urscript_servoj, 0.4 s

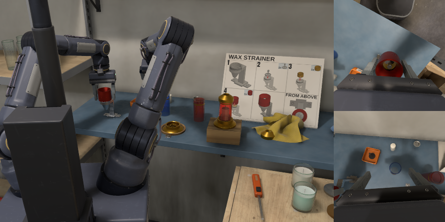R joints 15 16 23 98 134 -44 35, 552 -267 178, 52 -7 -85, -14 -99 0, 110. L joints -37 51 -13 65 -8 75 32, 531 -27 115, 0 0 -100, -2 100 0, 68. Torso joints 515. Base. Camera -870 -295 681, 91 -1 -42, -2 -100 -3
servoj([0.2622, 0.2724, 0.3996, 1.7100, 2.3407, -0.7721, 0.6053]) # right
rq_move(1) # right
servoj([-0.6428, 0.8869, -0.2225, 1.1288, -0.1417, 1.3060, 0.5563]) # left
rq_move(96) # left
set_torso([0.515])
set_base([0.000, 0.000, 0.0000])

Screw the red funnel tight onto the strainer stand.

servoj([0.2623, 0.2728, 0.3992, 1.7107, 2.3402, -0.7709, 0.6058]) # right
servoj([-0.7492, 0.9121, -0.4376, 1.1329, 0.0282, 1.3019, 1.3049]) # left
